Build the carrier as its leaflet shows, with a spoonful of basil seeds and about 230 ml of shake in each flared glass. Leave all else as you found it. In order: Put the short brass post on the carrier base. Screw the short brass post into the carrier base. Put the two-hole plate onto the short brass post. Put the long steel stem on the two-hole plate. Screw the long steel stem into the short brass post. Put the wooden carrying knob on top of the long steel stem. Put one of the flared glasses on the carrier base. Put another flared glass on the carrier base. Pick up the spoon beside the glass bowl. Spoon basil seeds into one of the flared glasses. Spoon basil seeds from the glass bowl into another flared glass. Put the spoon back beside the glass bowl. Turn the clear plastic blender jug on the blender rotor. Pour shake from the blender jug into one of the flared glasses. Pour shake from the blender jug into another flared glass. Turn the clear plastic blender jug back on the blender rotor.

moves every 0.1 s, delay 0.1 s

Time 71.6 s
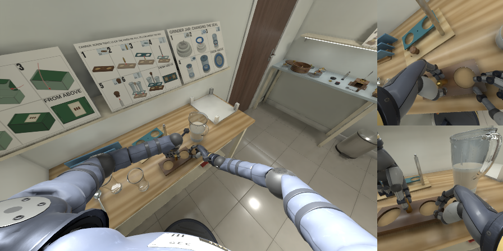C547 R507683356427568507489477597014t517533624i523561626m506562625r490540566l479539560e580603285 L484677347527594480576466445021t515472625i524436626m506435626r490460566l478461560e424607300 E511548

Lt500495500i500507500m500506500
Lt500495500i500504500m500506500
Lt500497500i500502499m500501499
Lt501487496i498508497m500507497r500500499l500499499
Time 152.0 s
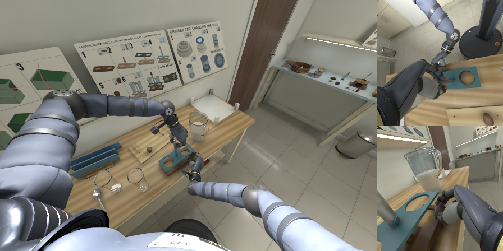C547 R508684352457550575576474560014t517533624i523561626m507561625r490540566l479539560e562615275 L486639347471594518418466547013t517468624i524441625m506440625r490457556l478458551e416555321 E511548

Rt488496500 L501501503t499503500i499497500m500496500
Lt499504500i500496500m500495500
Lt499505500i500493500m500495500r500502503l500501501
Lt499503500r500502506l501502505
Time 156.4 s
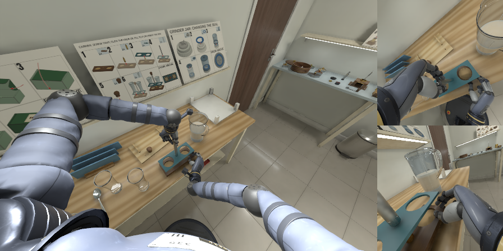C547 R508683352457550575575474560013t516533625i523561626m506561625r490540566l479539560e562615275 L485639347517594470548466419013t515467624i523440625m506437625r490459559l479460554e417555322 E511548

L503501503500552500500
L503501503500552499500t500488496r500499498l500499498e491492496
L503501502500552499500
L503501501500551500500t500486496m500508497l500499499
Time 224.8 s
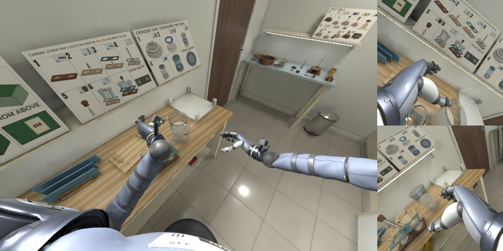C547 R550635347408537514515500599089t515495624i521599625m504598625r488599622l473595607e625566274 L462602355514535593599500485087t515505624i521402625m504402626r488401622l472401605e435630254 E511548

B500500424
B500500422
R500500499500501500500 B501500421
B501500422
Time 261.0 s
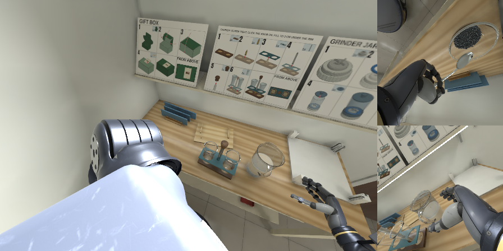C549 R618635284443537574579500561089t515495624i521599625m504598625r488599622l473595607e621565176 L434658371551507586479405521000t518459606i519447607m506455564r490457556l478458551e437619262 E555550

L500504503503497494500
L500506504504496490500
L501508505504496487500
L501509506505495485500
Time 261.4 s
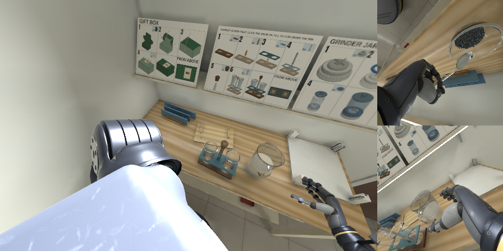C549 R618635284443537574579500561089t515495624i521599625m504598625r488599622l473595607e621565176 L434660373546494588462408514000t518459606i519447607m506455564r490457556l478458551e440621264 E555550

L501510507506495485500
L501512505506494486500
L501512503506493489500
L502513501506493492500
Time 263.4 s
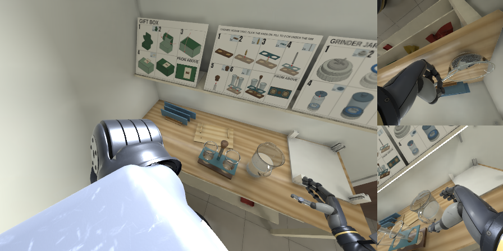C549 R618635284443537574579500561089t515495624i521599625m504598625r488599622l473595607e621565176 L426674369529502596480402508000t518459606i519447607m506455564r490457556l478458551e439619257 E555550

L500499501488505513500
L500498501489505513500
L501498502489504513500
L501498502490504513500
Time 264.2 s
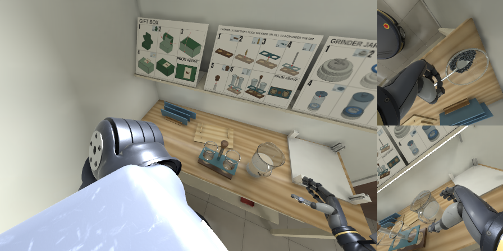C549 R618634284443537574579500561089t515495624i521599625m504598625r488599622l473595607e621565176 L427675370537533587523406525000t518459606i519447607m506455564r490457556l478458551e428613260 E555550

L499502500511509510500
L499502500511510510500
L499503501511510510500
L499503501512510509500
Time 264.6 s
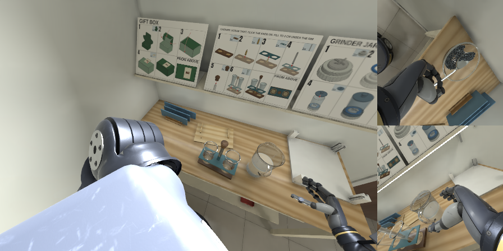C549 R618634284443537574579500561089t515495624i521599625m504598625r488599622l473595607e621565176 L427676371545524586539408505000t518459606i519447607m506455564r490457556l478458551e428612257 E555550

L499503501511510508500
L499502500508507507500
L499501500504503504500e494495501
L500500499502501502500
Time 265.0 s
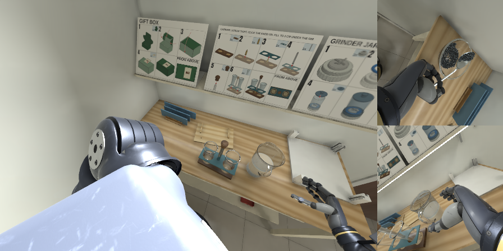C549 R618634284443537574579500561089t515495624i521599625m504598625r488599622l473595607e621565176 L427677371551520584546412493000t518459606i519447607m506455564r490457556l478458551e425609258 E555550

hold
hold
L500500500
hold
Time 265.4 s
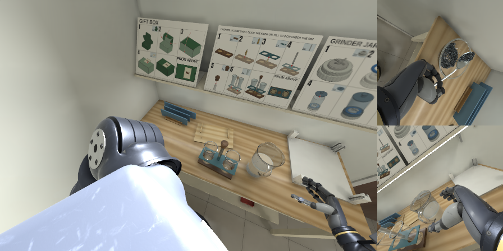C549 R618635284443537574579500561089t515495624i521599625m504598625r488599622l473595607e621565176 L427676371551520584547412492000t518459606i519447607m506455564r490457556l478458551e424609258 E555550

hold
L503498498500502500500
L508495495500504499500
L513492491500507499500
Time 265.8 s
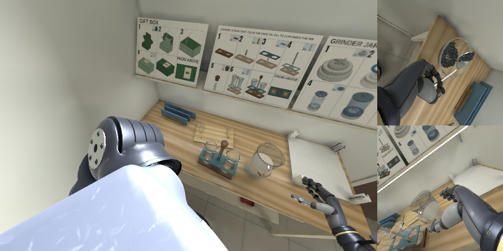C549 R618635284443537574579500561089t515495624i521599625m504598625r488599622l473595607e621565176 L429675369555519582546412490000t518459606i519447607m506455564r490457556l478458551e423608257 E555550

L517490487500510500500
L522486483500514500500t502480485i504518486m500499499
L528484480500517499500
L531482478500519499500
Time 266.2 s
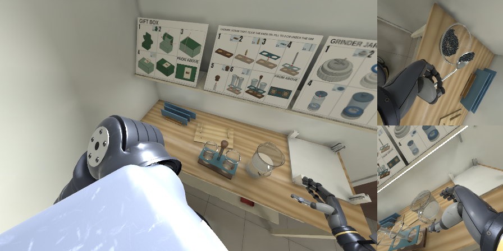C549 R618635284443537574579500561089t515495624i521599625m504598625r488599622l473595607e621565176 L438670362568519570543411482000t518459606i519447607m506455563r490457556l478458551e419602253 E555550

L532482478500519499500
L530482479500518499500
L529483480500517499500
L530484479500518499500
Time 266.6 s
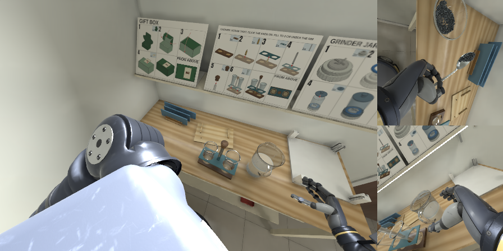C549 R618635284443537574579500561089t515495624i521599625m504598625r488599622l473595607e621565176 L454662351586518547535411471000t518459606i519447607m506454563r490457556l478458551e416596249 E555550

L532485478501519499500
L533487478501519499500
L534488477500518499500
L535489476500519499500
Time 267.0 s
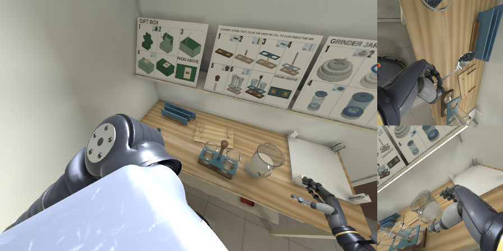C549 R618635284443537574579500561089t515495624i521599625m504598625r488599622l473595607e621565176 L467657342595517525526411463000t518459606i519447607m506454563r490457556l478458551e413592248 E555550

L534489476500519499500
L533490477500518499500
L532491478500517499500
L533491478500517499500
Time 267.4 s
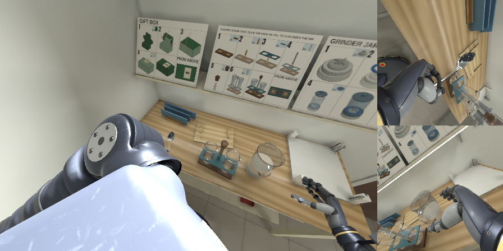C549 R618635284443537574579500561089t515495624i521599625m504598625r488599622l473595607e621565176 L482652330599516499514410458000t518459606i519447607m506454563r490457556l478458551e411590251 E555550

L535490477500518499500
L536489476500519499500
L535490476500518499500e501509514
L534490478500517499500e508516509
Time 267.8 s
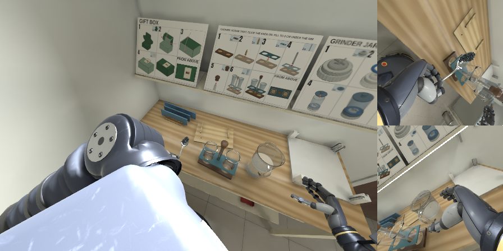C549 R618635284443537574579500561089t515495624i521599625m504598625r488599622l473595607e621565176 L497648319595515472501410456000t518459606i519447607m506454563r490457556l478458551e409592257 E555550

L533491478500517499500e507516513
L534492478500516499500
L535493479500515500500
L535495480500513500500
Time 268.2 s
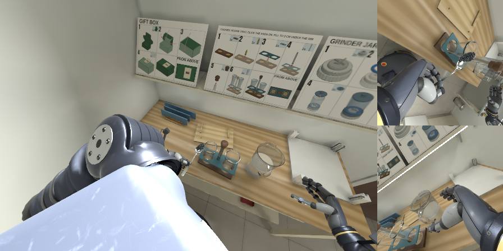C549 R618635284443537574579500561089t515495624i521599625m504598625r488599622l473595607e621565176 L512644309586514451490410457000t518459606i519447607m506454563r490457556l478458551e412598265 E555550

L535497481500512499500
L535498483500510499500
L535499487500508500500
L533500493500506500500e518520525
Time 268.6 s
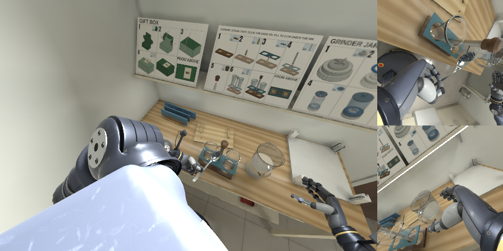C549 R618635284443537574579500561089t515495624i521599625m504598625r488599622l473595607e621565176 L527644301578513438483410460000t518459606i519447607m506454563r490457556l478458551e419607274 E555550

L531501500500504500500e519518526
L528502507500503501500e523518523
L526503512499501501500e525518520
L521504512499500501500
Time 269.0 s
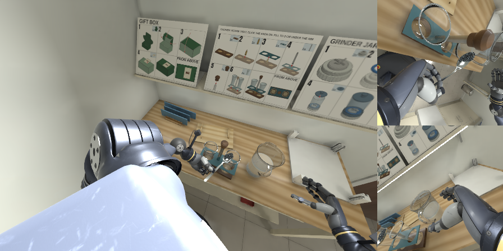C549 R618635284443537574579500561089t515495624i521599625m504598625r488599622l473595607e621565176 L539645303575513435481410461000t518459606i519447607m506454563r490457556l478458551e428615284 E555550

L515504510499500502500
L509502507
L504501504
hold
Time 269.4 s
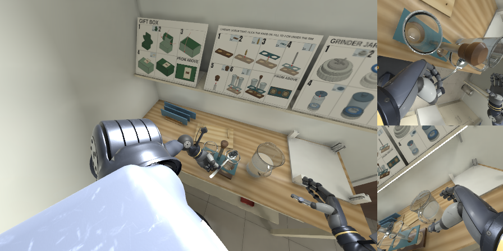C549 R618635284443537574579500561089t515495624i521599625m504598625r488599622l473595607e621565176 L544646306574513434483409462000t518459606i519447607m506454563r490457556l478458551e433618288 E555550

L500500500
hold
hold
L500498500498500501500
L500497500496500502500
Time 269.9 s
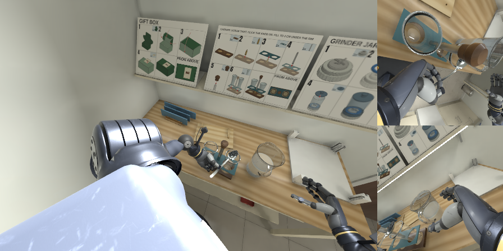C549 R618634284443537574579500561089t515495624i521599625m504598625r488599622l473595607e621565176 L544646306574513434484409463000t518459606i519447607m506454563r490457556l478458551e433618289 E555550

L500495500493499502500
L500493500490499503500
L501490500486499505500
L501488500484498506500
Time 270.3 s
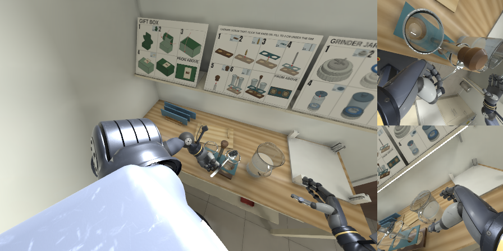C549 R618634284443537574579500561089t515495624i521599625m504598625r488599622l473595607e621565176 L544642306575507434489403477000t518459606i519447607m506454563r490457556l478458551e435619292 E555550

L501487500482498507500
L501487500482498507500
L500488500483498506500
L501489500484498504500
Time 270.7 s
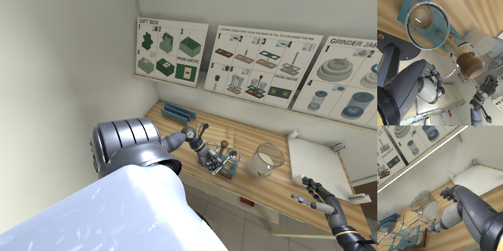C549 R618635284443537574579500561089t515495624i521599625m504598625r488599622l473595607e621565176 L544636306577498436499400503000t518459606i519447607m506454563r490457556l478458551e438619296 E555550

L501491500484496502500
L502492501484493500500
L503493501484491499500
L503494502484490498500
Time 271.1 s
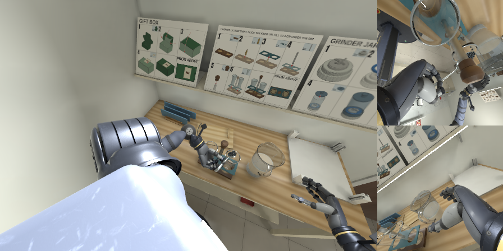C549 R618634284443537574579500561089t515495624i521599625m504598625r488599622l473595607e621565176 L546632307584482448498404530000t518459606i519447607m506454563r490457556l478458551e439621294 E555550

L503495502485489497500
L503496502487489497500
L503496502487489496500
L504495502485489496500
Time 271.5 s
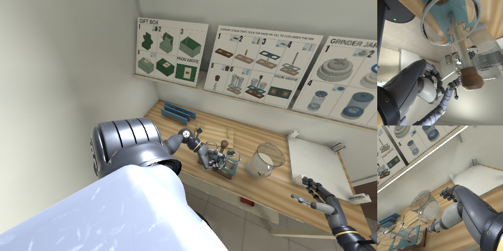C549 R618634284443537574579500561089t515495624i521599625m504598625r488599622l473595607e621565176 L547630309589470465488412545000t518459606i519447607m506454563r490457556l478458551e440622285 E555550

L504495502485489497500
L504494502485488497500e501501479
L504494501486488496500e496497485
L504495501486489496500e492495491
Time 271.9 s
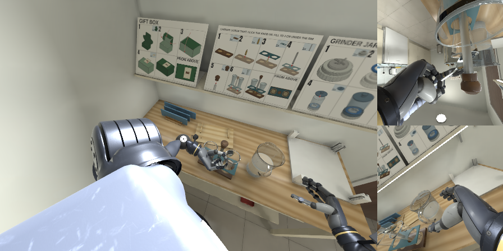C549 R618635284443537574579500561089t515495624i521599625m504598625r488599622l473595607e621565176 L549627311591459491473426562000t518459606i519447607m506454563r490457556l478458551e440623277 E555550

L503495502486489497500e489494495
L504494502485489497500e489494495
L504494502485489496500e493495491
L505494501485488496500e493496491
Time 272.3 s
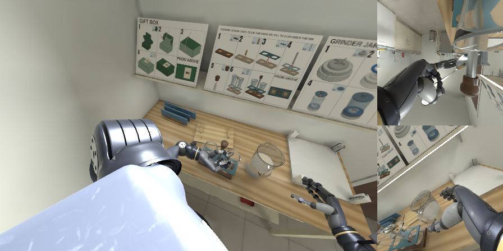C549 R618635284443537574579500561089t515495624i521599625m504598625r488599622l473595607e621565176 L551625313589456513461441571000t518459606i519447607m506454563r490457556l478458551e436620274 E555550

L505494501486489497500e493496493
L504494501488490497500e494496495
L503495501489491497500e495496497
L502496501491493498500e495497498
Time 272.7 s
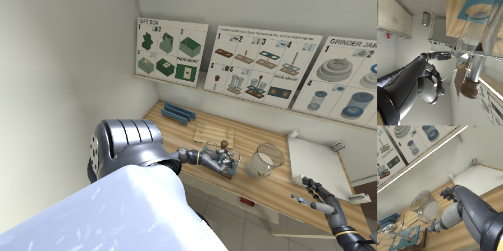C549 R618635284443537574579500561089t515495624i521599625m504598625r488599622l473595607e621565176 L553622314583457535447457573000t518459606i519447607m506454563r490457556l478458551e433619272 E555550

L502497501494496499500e498499498
L501498500497498499500
hold
L500500500500499500500
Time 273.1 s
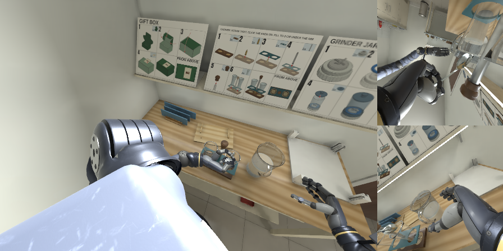C549 R618635284443537574579500561089t515495624i521599625m504598625r488599622l473595607e621565176 L553621315581458541443462573000t518459606i519447607m506454563r490457556l478458551e433618271 E555550

hold
hold
hold
L500494500t503480486i504519485
L500488501
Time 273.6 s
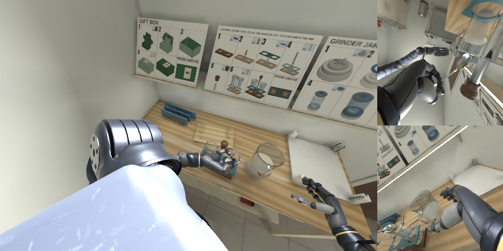C549 R618635284443537574579500561089t515495624i521599625m504598625r488599622l473595607e621565176 L553621315581458541443462573000t518459606i519447607m506454563r490457556l478458551e433618271 E555550

L499481505503501499500
L498474511506502498500
L496470519509502497500
L494471525512503497500
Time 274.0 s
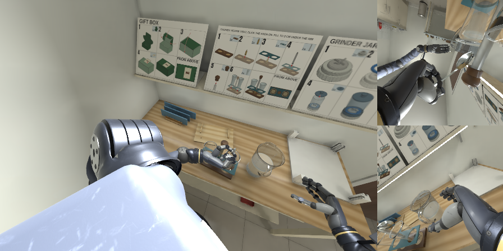C549 R618635284443537574579500561089t515495624i521599625m504598625r488599622l473595607e621565176 L553612318581454537444459572000t518459606i519447607m506454563r490457556l478458551e431617279 E555550

L490479529513502498500
L485489532511500501500
L481502532507497505500
L477514531504494508500
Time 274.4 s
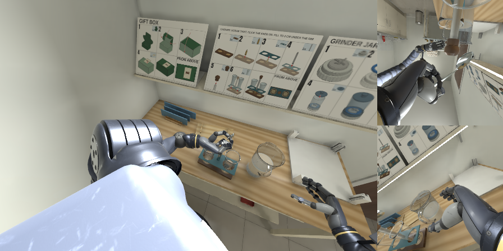C549 R618635284443537574579500561089t515495624i521599625m504598625r488599622l473595607e621565176 L547604330581449528445447565000t518459606i519447607m506454563r490457556l478458551e428615288 E555550

L474525529500491510500
L473531528497488512500
L471533527495487512500
L469532526496488512500
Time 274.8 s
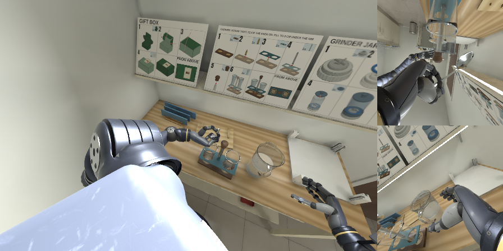C549 R618635284443537574579500561089t515495624i521599625m504598625r488599622l473595607e621565176 L535618345584465542446438557000t518459606i519447607m506454563r490457556l478458551e421609287 E555550

L467531525496488512500
L466529524496488512500
L463527523497488512500
L461524522498488512500
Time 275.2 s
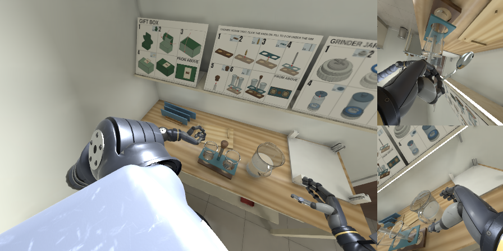C549 R618635284443537574579500561089t515495624i521599625m504598625r488599622l473595607e621565176 L522630355581480556447433552000t518459606i519447607m506454563r490457556l478458551e414602286 E555550

L461522521498488511500
L462519519498489510500
L460518518499489510500
L456517519501489510500
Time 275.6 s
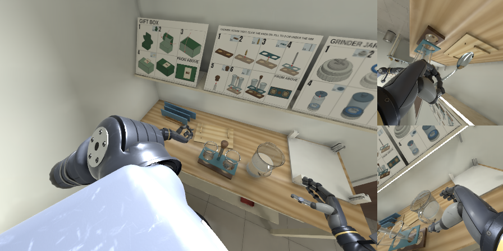C549 R618635284443537574579500561089t515495624i521599625m504598625r488599622l473595607e621565176 L504640364572494569451426545000t518459606i519447607m506454563r490457556l478458551e408595285 E555550

L454516519504491510500
L453515518506492510500
L451513516508493510500
L450512513509494509500
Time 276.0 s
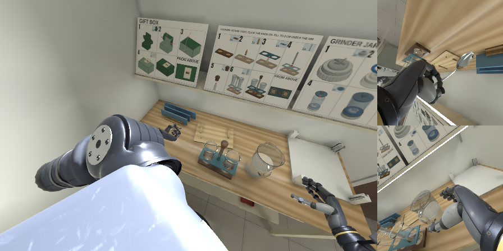C549 R618635284443537574579500561089t515495624i521599625m504598625r488599622l473595607e621565176 L484647372563500578457416534000t518459606i519447607m506454563r490457556l478458551e407593279 E555550

L449512510509495509500
L449512507509496510500
L450512502509496510500
L450512498508496510500
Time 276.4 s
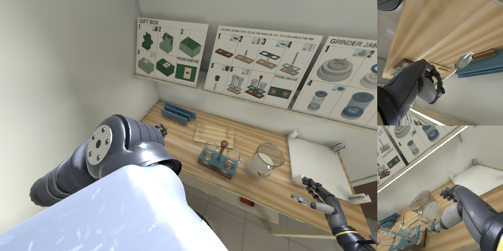C549 R618635284443537574579500561089t515495624i521599625m504598625r488599622l473595607e621565176 L461652376558497581468407520000t518459606i519447607m506454563r490457556l478458551e410596270 E555550

L451513494507496510500
L452513492507496509500
L459511491505496508500
L468509491504497507500
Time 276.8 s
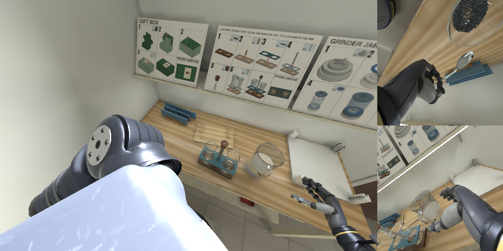C549 R618635284443537574579500561089t515495624i521599625m504598625r488599622l473595607e621565176 L438658373554497584482402508000t518459606i519447607m506454563r490457556l478458551e414599262 E555550

L478506494503498505500
L487504496
L495502498500499501500
hold
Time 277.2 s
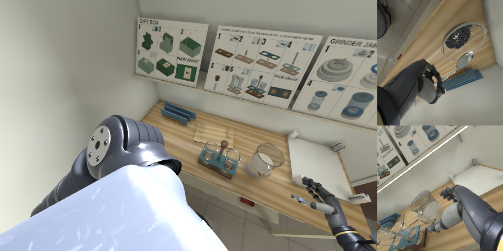C549 R618635284443537574579500561089t515495624i521599625m504598625r488599622l473595607e621565176 L432660371552497585486401505000t518459606i519447607m506454563r490457556l478458551e415600260 E555550

L500500500
hold
hold
L499503502501499497500
L498507503501498493500
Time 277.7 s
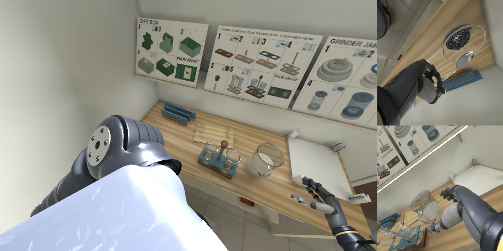C549 R618635284443537574579500561089t515495624i521599625m504598625r488599622l473595607e621565176 L432660371552497586486401505000t518459606i519447607m506454563r490457556l478458551e416601260 E555550

L497512505502497488500
L496515507503497485500
L497517507503496485500
L497516506503495487500
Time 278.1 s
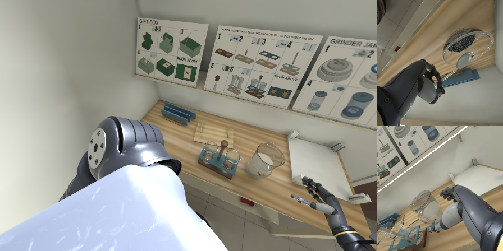C549 R618635284443537574579500561089t515495624i521599625m504598625r488599622l473595607e621565176 L430665374546485587468405500000t518459606i519447607m506454563r490457556l478458551e424610265 E555550

L498515503504495490500
L499514501505494493500
L499512500505491495500
L499511500505488498500
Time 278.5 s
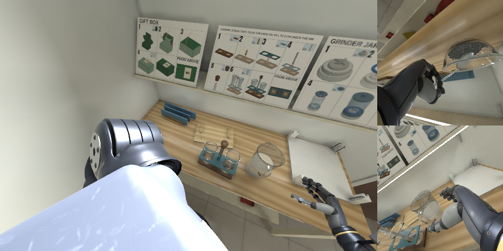C549 R618635284443537574579500561089t515495624i521599625m504598625r488599622l473595607e621565176 L429671375536473589455411491000t518459606i519447607m506454563r490457556l478458551e432617269 E555550

L499509499504485501500
L498506499503484503500
L497505498500487505500
L496504497497492507500
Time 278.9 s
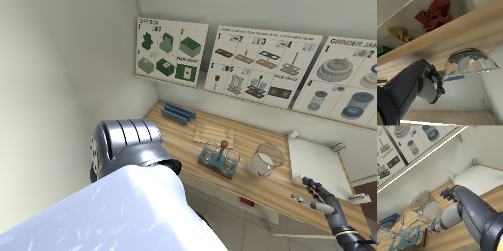C549 R618635284443537574579500561089t515495624i521599625m504598625r488599622l473595607e621565176 L427674375517468593461411477000t518459606i519448607m506454563r490457556l478458551e441622264 E555550

L496503496492498509500
L495503496488502511500
L494502496487504512500
L495501496486506512500
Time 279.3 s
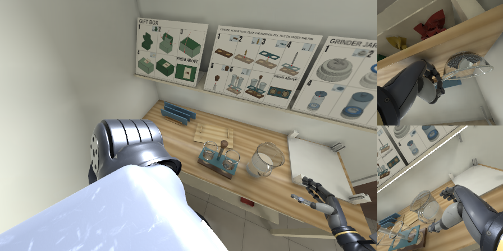C549 R618635284443536574579500561089t515495624i521599625m504598625r488599622l473595607e621565176 L426676374519483597475404488000t517459606i519448607m506454563r490457556l478458551e432616260 E555550

L497500497486507512500e450463508
L498500498487507512500
L499499499487507512500
L499499499487507512500
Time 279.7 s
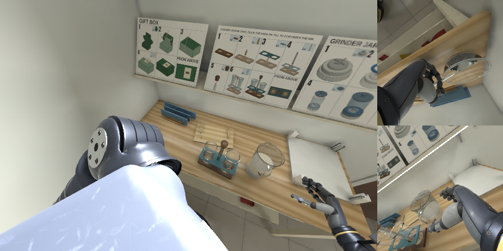C549 R618634284443537574579500561089t515495624i521599625m504598625r488599622l473595607e621565176 L425676372529507595493401509000t517459606i519448607m506454563r490457556l478458551e411597267 E555550

L499500498489506510500e461439559
L503500498491506506500e482464537
L504499498492505505500
L500498498493504509500e507517479
